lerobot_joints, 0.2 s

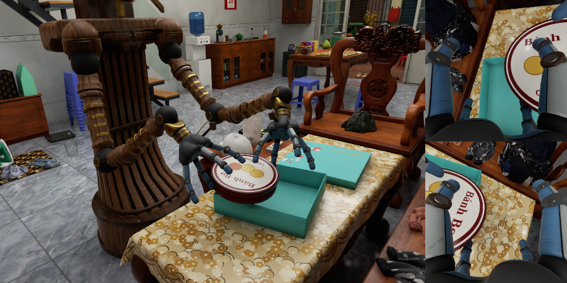R joints 27 26 -35 110 14 -82 122, 831 -192 219, 73 14 -67, -13 -93 -34, 195, tips 0 -110 179, 109 0 179, 0 109 179, -110 0 179. L joints -3 46 0 71 33 -86 64, 937 49 222, 41 -56 -72, -63 -74 21, 195, tips 0 110 179, 110 0 179, 0 -110 179, -110 0 179. Torso joints 106. Camera 1457 -853 714, -65 66 -37, 72 69 -4
{"right_j1.pos": 26.7, "right_j2.pos": 25.9, "right_j3.pos": -34.6, "right_j4.pos": 109.9, "right_j5.pos": 14.1, "right_j6.pos": -82.2, "right_j7.pos": 122.4, "right_grip.pos": 100, "right_thumb_x.pos": 0.0, "right_thumb_y.pos": -109.7, "right_thumb_z.pos": 178.9, "right_index_x.pos": 109.4, "right_index_y.pos": 0.0, "right_index_z.pos": 179.0, "right_middle_x.pos": 0.0, "right_middle_y.pos": 109.4, "right_middle_z.pos": 179.0, "right_ring_x.pos": -110.4, "right_ring_y.pos": -0.2, "right_ring_z.pos": 178.6, "left_j1.pos": -2.6, "left_j2.pos": 45.8, "left_j3.pos": -0.2, "left_j4.pos": 71.0, "left_j5.pos": 32.6, "left_j6.pos": -85.9, "left_j7.pos": 63.8, "left_grip.pos": 100, "left_thumb_x.pos": 0.0, "left_thumb_y.pos": 109.7, "left_thumb_z.pos": 178.9, "left_index_x.pos": 109.8, "left_index_y.pos": 0.0, "left_index_z.pos": 178.8, "left_middle_x.pos": 0.0, "left_middle_y.pos": -109.8, "left_middle_z.pos": 178.8, "left_ring_x.pos": -109.7, "left_ring_y.pos": 0.2, "left_ring_z.pos": 178.7, "t1.pos": 106.4}

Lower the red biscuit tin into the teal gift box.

{"right_j1.pos": 21.3, "right_j2.pos": 28.1, "right_j3.pos": -34.6, "right_j4.pos": 105.6, "right_j5.pos": 12.9, "right_j6.pos": -78.6, "right_j7.pos": 127.4, "right_grip.pos": 100, "right_thumb_x.pos": 0.0, "right_thumb_y.pos": -109.6, "right_thumb_z.pos": 178.9, "right_index_x.pos": 109.4, "right_index_y.pos": 0.0, "right_index_z.pos": 179.0, "right_middle_x.pos": 0.0, "right_middle_y.pos": 109.4, "right_middle_z.pos": 179.0, "right_ring_x.pos": -103.5, "right_ring_y.pos": -18.5, "right_ring_z.pos": 179.0, "left_j1.pos": -0.1, "left_j2.pos": 46.5, "left_j3.pos": 1.7, "left_j4.pos": 68.8, "left_j5.pos": 33.2, "left_j6.pos": -85.5, "left_j7.pos": 63.5, "left_grip.pos": 100, "left_thumb_x.pos": 0.0, "left_thumb_y.pos": 109.8, "left_thumb_z.pos": 178.8, "left_index_x.pos": 109.9, "left_index_y.pos": 0.0, "left_index_z.pos": 178.8, "left_middle_x.pos": 0.0, "left_middle_y.pos": -109.9, "left_middle_z.pos": 178.8, "left_ring_x.pos": -102.0, "left_ring_y.pos": 18.8, "left_ring_z.pos": 179.7, "t1.pos": 106.6}
